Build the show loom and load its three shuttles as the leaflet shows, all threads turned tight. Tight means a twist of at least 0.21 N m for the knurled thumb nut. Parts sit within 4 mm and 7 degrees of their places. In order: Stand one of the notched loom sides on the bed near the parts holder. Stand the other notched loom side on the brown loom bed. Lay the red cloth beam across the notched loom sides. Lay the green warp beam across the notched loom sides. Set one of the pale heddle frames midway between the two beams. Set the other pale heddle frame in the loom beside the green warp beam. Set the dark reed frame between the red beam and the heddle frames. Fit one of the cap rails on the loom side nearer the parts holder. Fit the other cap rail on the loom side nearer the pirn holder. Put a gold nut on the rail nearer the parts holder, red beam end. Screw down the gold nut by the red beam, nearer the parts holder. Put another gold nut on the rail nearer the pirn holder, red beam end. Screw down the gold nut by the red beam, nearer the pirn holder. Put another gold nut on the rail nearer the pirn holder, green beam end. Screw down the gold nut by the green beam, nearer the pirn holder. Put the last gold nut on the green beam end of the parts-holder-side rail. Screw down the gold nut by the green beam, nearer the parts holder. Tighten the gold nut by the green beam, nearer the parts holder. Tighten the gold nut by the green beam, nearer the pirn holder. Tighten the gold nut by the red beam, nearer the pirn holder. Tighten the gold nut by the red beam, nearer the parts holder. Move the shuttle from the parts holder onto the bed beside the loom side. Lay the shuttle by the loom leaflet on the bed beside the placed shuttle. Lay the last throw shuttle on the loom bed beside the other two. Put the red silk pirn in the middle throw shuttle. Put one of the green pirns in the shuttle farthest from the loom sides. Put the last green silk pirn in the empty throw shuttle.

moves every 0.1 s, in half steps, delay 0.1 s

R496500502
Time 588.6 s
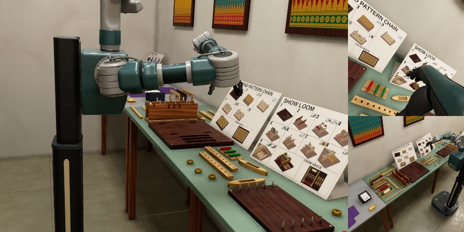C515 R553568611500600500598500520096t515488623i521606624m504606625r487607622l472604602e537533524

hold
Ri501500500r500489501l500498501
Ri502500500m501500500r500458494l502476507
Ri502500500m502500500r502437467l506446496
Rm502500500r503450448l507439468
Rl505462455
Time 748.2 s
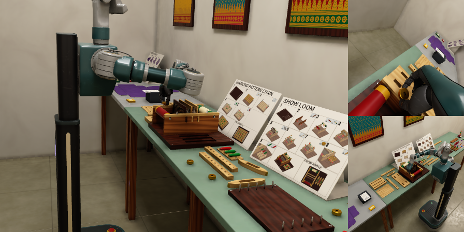C515 R491604717499600500443500582012t512528625i517565626m506544569r490542562l478540556e519560619

Rt503497500i499503500
Rt502496500i499504500
Rt497497499i502503499
Rt490500499i509500499
Rt484504500i514496500
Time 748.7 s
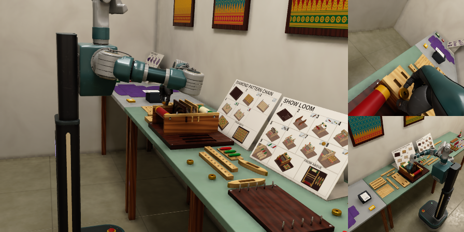C515 R491603717499600500443500583017t516524625i515569626m506544569r490542562l478540556e519560618

Rt485507500i514493500
Rt492509500i507492500
Rt501510500i499490499
Rt508512499i494488497
Rt509511499i494489497
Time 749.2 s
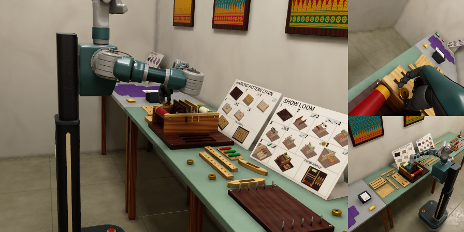C515 R491603717500600500444500583004t500533625i531560626m506544569r490542562l478540556e519560619

Rt510507499i495492497
Rt510506499i494492497
Rt511506499i494492497
Rt512507498i493492497
R498500501t512508498i493492497
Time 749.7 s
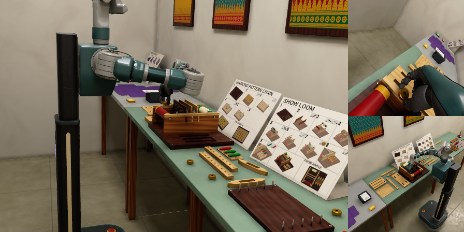C515 R491603717499600500443500582006t503532625i527560626m506544569r490542562l478540556e519560619

Rt513510497i493491496
Rt512511497i494490497
Rt510513497
Rt508513497
Rt502498499i499501499
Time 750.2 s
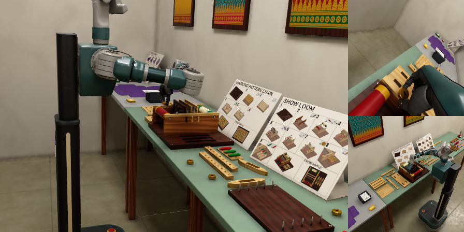C515 R492604717499600500443500582012t515528625i516565626m506544569r490542562l478540556e519560619

Rt501496499i499504499
Rt498496499i500504499
Rt493498500i506502500
Rt486502500i513498500
Rt484507500i515493500
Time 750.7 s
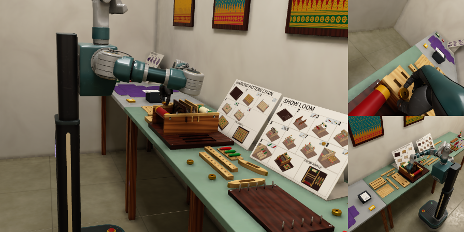C515 R491603717499600500443500582018t514524624i516569625m506544569r490542562l478540556e519560618

Rt489509500i511492500
Rt498510500i502491499
Rt506511499i496489498
Rt509511499i493488497
Rt510507500i495492498
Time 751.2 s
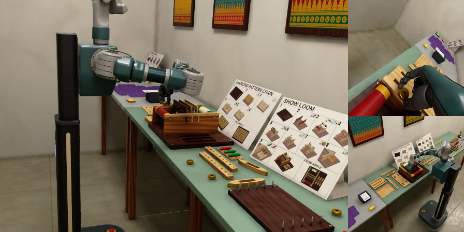C515 R492604717500600500444500583002t500534625i530558625m506544569r490542562l478540556e519560619

Rt510506500i495493498
Rt510506499i494493497
Rt511507498i493493497
Rt512508498i493493497
Rt512509497i493492496
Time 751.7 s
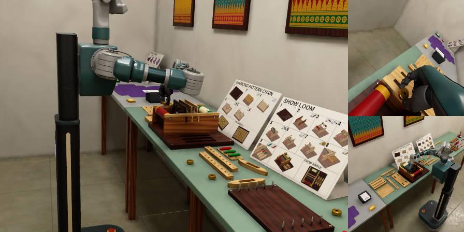C515 R491603717499600500443500582006t505532625i525561626m506544569r490542562l478540556e519560619

Rt511510497i494491497
Rt510511497
Rt508512496i498489497
Rt504499500i498501500
Rt502496500i498504500
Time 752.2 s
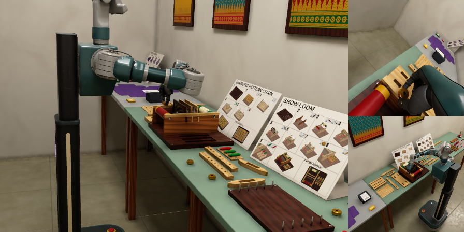C515 R491604718499600500443500582011t515529625i516564626m506544569r490542562l478540556e519560619

Rt501496500i499505500
Rt496497500i504503500
Rt489500500i511499500
Rt484505500i515495500
Rt485508499i513493499
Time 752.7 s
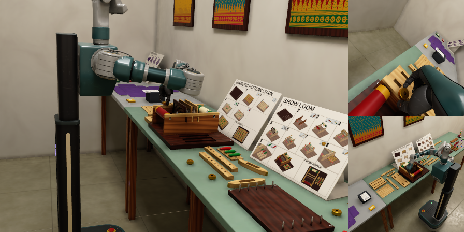C515 R491604717499600500444500583018t512524625i520569626m506544569r490542562l478540556e519560618

Rt494509499i506492499
Rt503510499i498490498
Rt508512499i493488497
Rt510507500i494491498
Ri495492498
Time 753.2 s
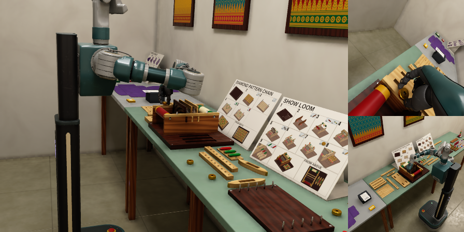C515 R491604717500600500444500583002t501534624i530558625m506544569r490542562l478540556e519560619

Rt510506499i495493497
Rt511506499i494493497
Rt512507498i493493497
Rt512508498i493492497
Rt512509497i493491497
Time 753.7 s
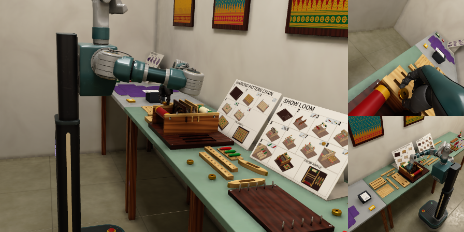C515 R491603717499600500443500582007t505531625i525561626m506544569r490542562l478540556e519560619

Rt511511497i494490497
Rt510512497
Rt505500500i497500500
Rt503498499i498503499
Rt502496499i499504499
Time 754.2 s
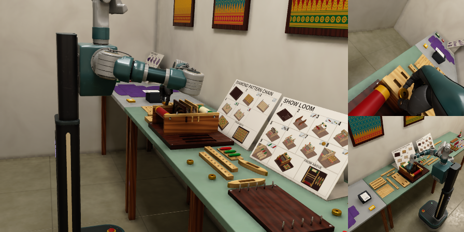C515 R491603718499600500443500582012t515528625i515565626m506544569r490542562l478540556e519560619

Rt498497499i501503499
Rt491499500i508501500
Rt485504500i514497500
R496500502t484507500i515493500
Rt491508500i509492500
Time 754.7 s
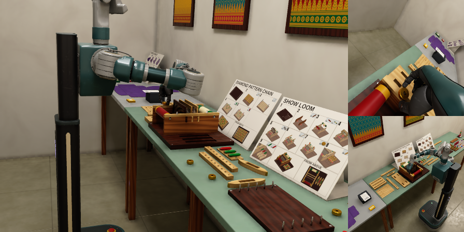C515 R492604717499600500444500583017t508525625i523568626m506544569r490542562l478540556e519560618

Rt500509500i501491499
Rt507511500i494489498
Rt509511499i493488497
Rt510507500i495492498
Rt510507499i495492497
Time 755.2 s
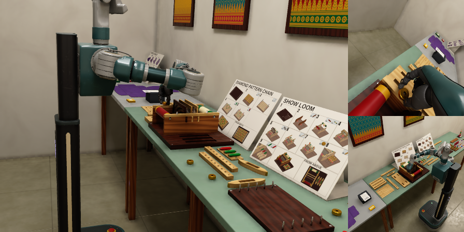C515 R491604717499600500444500583003t501534625i529559626m506544569r490542562l478540556e519560619

Rt511507499i494493497
Rt512507498i494493497
Rt512508498i493492497
Rt513509497i493491496
Rt512511497i493490497
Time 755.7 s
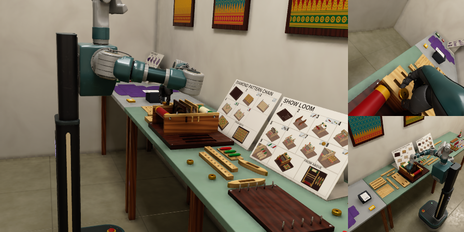C515 R491604717499600500443500582009t507529625i523563626m506544569r490542562l478540556e519560619

Rt511512497
hold
Rt503499499i499501499
Rt502496499i499504499
Rt500496499
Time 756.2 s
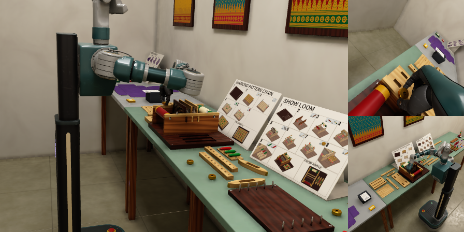C515 R491604718499600500443500582014t516527625i515566626m506544569r490542562l478540556e519560619

Rt494498500i504502500
R498500501t487502500i511498500
Rt483506500i515494500
Rt488509500i512492500
Rt496509500i504492500
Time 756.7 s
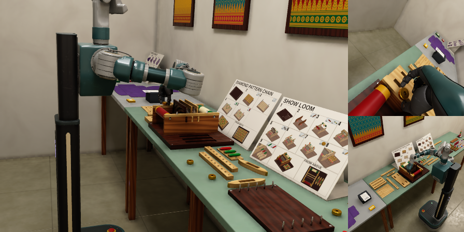C515 R491604717500600500443500582013t502527625i528565626m506544569r490542562l478540556e519560618

Rt505511499i497490498
Rt509512499i494488497
Rt510507500i495492498
Rt510506500i495493498
Rt510506499i494493497
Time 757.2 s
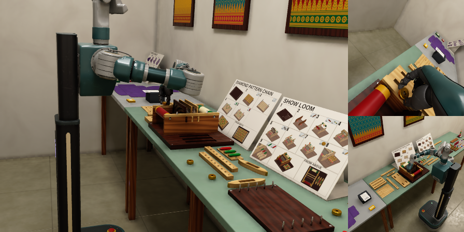C515 R492604717499600500444500583003t502534625i529558626m506544569r490542562l478540556e519560618

Rt511507498i494493496
Rt511508497i493493496
Rt512508497i493492496
Rt511510497i493491497
Rt511511497i495490497
